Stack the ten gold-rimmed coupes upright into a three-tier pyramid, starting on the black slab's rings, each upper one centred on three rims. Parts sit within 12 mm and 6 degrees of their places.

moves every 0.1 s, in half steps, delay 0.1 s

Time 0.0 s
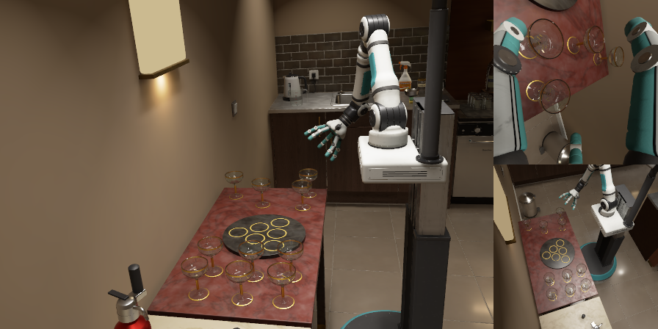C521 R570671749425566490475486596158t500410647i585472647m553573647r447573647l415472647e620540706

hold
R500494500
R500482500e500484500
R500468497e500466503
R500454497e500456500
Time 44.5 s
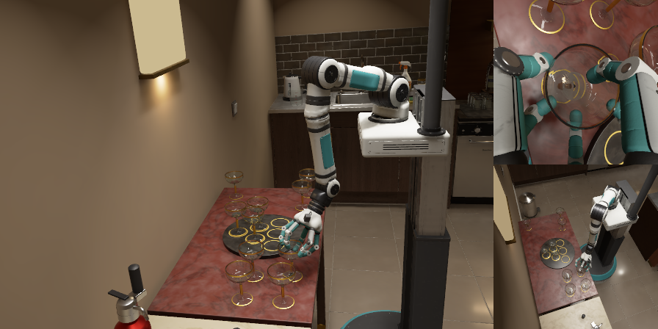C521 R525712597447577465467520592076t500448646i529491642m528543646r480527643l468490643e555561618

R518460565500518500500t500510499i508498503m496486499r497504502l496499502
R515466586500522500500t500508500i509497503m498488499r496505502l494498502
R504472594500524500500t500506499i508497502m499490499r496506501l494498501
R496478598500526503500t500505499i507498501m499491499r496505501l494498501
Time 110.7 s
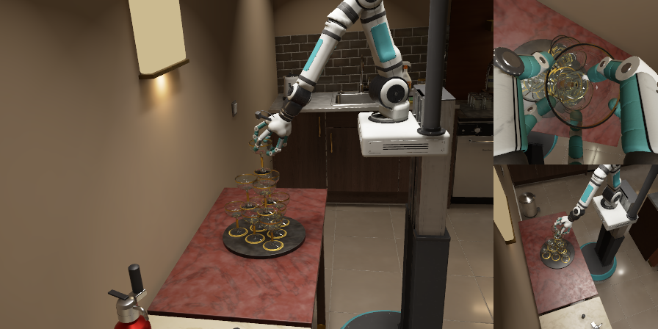C521 R506639666445581523559518578078t500447647i530490643m532544647r480527643l468490643e601507661

R494508505t500511498i504499501m494484497r498502501l497499501
R487516506t500509499i508497503m495487498r496505502l494498502
R487524506t500507499i509497502m497489498r495507502l492498502
R491524505t500506500i508497502m497491499
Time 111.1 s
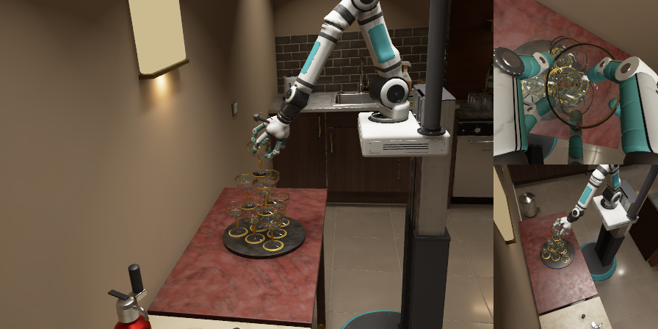C521 R503643667446581523559518579082t500447647i536488645m532544647r477532645l463488645e595509660

R497518502t500507499i503499500m496490498r499502500l498499500
R501512502t500511498i496501499m492485497r503496499l505501499
Rt500516497i489504497m489479496r507490497l511503497
Rt500516497i489504497m488478495r507490497l511504497
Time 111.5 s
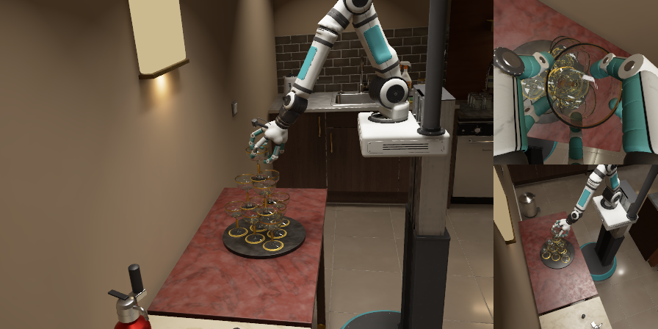C521 R502646667445581523559518578080t500448647i535489644m532544647r478530644l465489644e592510660

Rt500515497i494502498m489480496r504495498l506502498
Rt500512498i502499501m492484497r499502501l498499501
R502500503t500507499m495490499l497499501
Rt500502500i501500500m499497500r499500500l499500500
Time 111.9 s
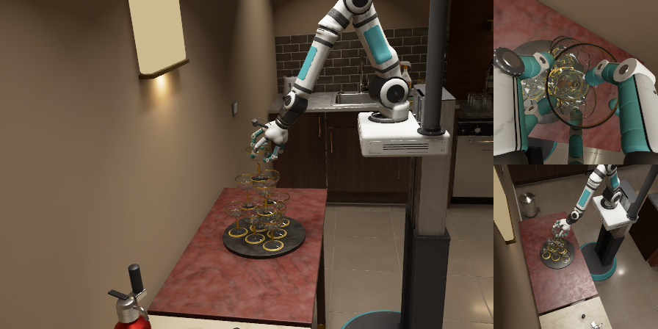C521 R502647667445581523559518579079t500447647i531490643m532544647r479528644l467489644e591510660

Rt500499500i499501499m500499500r501499499l501500499
Rm500500499r500499499
Rt500499500i500500499m500500499r500501500l499500500
Ri501499500m501500500r499501500
Rt500497500i503499501m502502501r498503501l496499501
Rt500494500i511496503m504505501r493509502l489496502
Rt500491500i519494503m505507500r489516502l482494502
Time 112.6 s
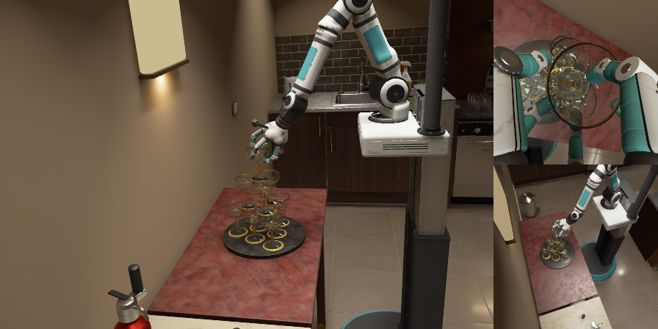C521 R502647667445581523559518579088t500443647i534489644m535548647r477531644l463488644e591511660

Rt500490500i524492503m506508500r487519502l478493502
Rt500489499i522493501m506509499r488517501l480494501
Rt500492500i516495501m505507500r491512501l486495501
Rt500496500i509497500m503503500r495507500l492497500
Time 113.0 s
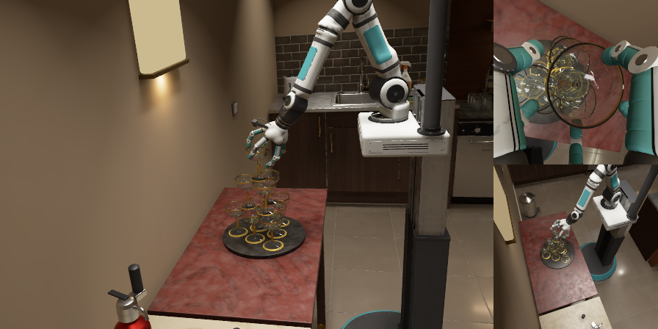C521 R502647667445581523559518579121t500430646i560481647m542558647r463552647l439480647e591511660

Rt500500501m501500500
R506494501t500502500m499499500
R513474497t500503500m498498500
R524450491m498498500
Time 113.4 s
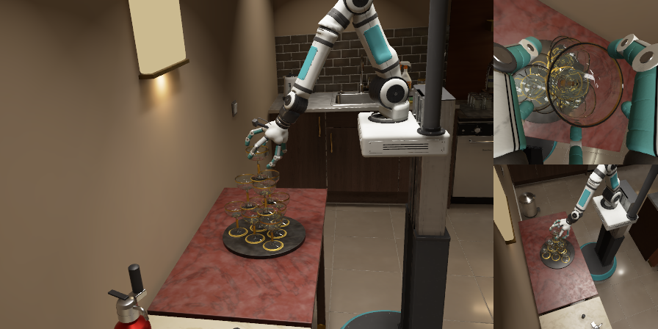C521 R503645667446581523559518578123t500431647i564479647m542558647r461555647l436479647e594510660

R536430481500502503500m498498500
R546420471501506504500m498498500
R550420457502510506500
R549426446503510507500
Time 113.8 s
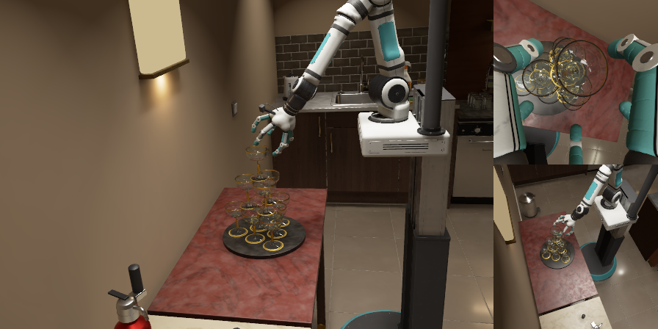C521 R512628660444578526562519576121t500432647i564479647m540556647r460555647l436479647e615505662

R548436438503510507500
R544446437503510507500
R534458450502508506500
R522470467
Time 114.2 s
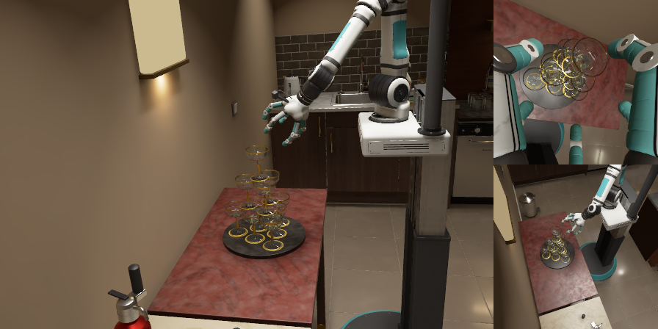C521 R521616647441574532566521573120t500432647i564479647m540556647r460555647l436479647e627505666

R510484487500502500500
R503494498500502500500
hold
hold
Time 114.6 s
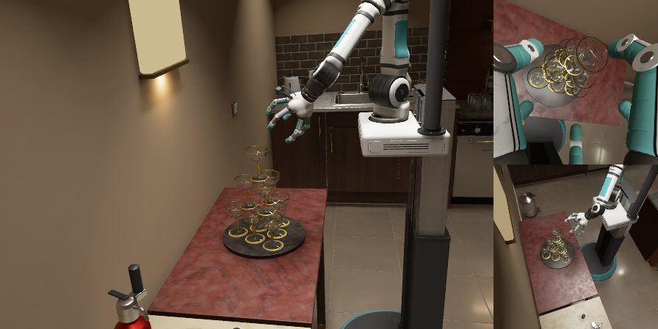C521 R523614645441574533567521572120t500432647i564479647m540556647r460555647l436479647e628505667

R500500503
hold
R500500503
R498500504
hold
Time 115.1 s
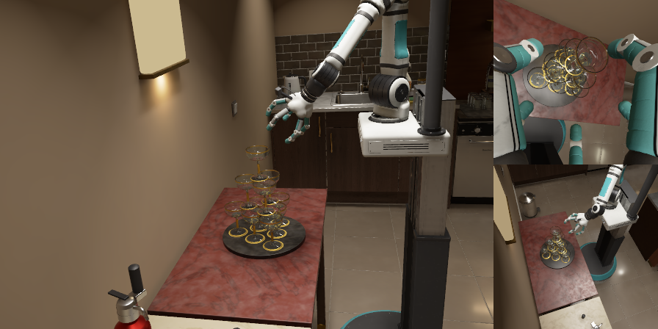C521 R522614645442574533567521572120t500432647i564479647m540556647r460555647l436479647e627505666

hold
R501498502
hold
hold
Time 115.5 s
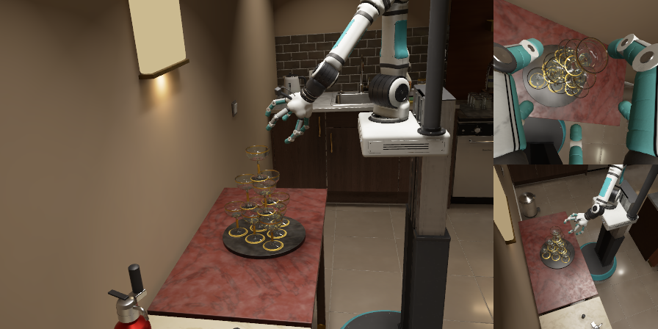C521 R522614645441574533566521572120t500432647i564479647m540556647r460555647l436479647e627505666

hold
hold
hold
hold
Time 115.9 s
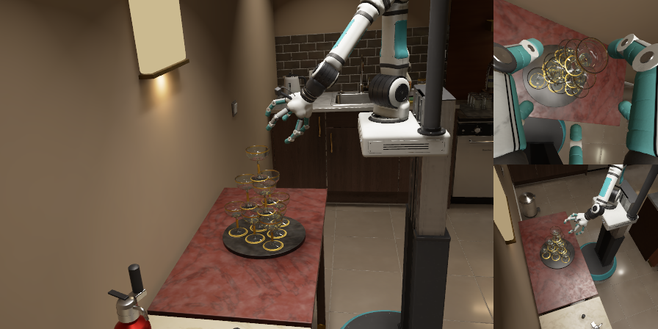C521 R522614645441574533566521572120t500432647i564479647m540556647r460555647l436479647e627505666

done
